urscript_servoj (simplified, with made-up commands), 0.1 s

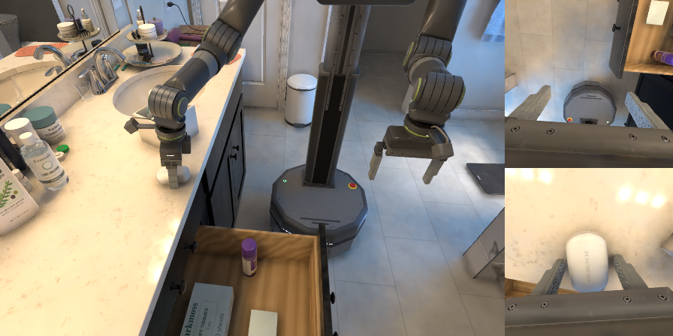R joints 33 31 52 22 -84 63, 585 -487 408, 4 -12 -99, -96 -28 -1, 72. L joints 42 -11 63 -5 -103 16, 596 60 469, -1 0 -100, 0 -100 0, 110. Torso joints 891. Camera 1116 -206 943, -73 -10 -68, -12 99 -2
right: servoj([0.5710, 0.5347, 0.9024, 0.3766, -1.4695, 1.1059])
right: rq_move(88)
left: servoj([0.7254, -0.1989, 1.1026, -0.0901, -1.8027, 0.2730])
left: rq_move(0)
set_torso([0.891])

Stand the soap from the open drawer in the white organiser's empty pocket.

right: servoj([0.5097, 0.4780, 1.0413, 0.1762, -1.4649, 1.1849])
left: servoj([0.7249, -0.1985, 1.1039, -0.0897, -1.8034, 0.2727])
